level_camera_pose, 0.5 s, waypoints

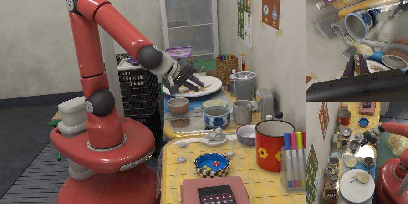R 113 374 1043, 67 64 37, -72 68 13, 15. Camera 1010, -5 37 93, 99 12 0
R528593511567564537428568513015

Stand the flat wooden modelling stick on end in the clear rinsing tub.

R537583517568563536447577464000
